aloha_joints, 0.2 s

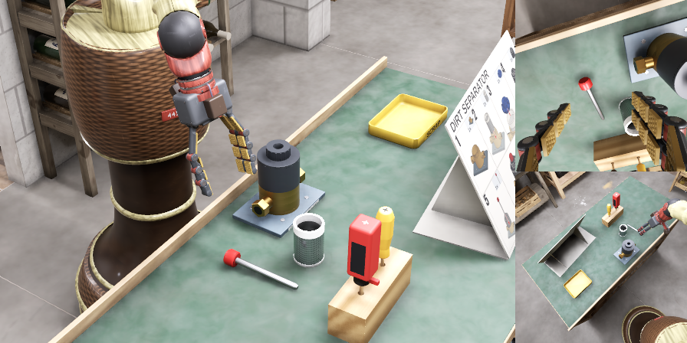R joints 15 26 26 78 16 36 -37, 742 -142 171, 29 9 -95, -18 98 4, 85. Torso joints 248. Camera 1897 -740 1102, -71 41 -58, 52 85 -3
[0.261, 0.453, 0.445, 1.354, 0.283, 0.635, -0.648, 0.64, 0.248]

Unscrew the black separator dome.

[0.192, 0.440, 0.401, 1.363, 0.141, 0.737, -0.333, 0.81, 0.248]
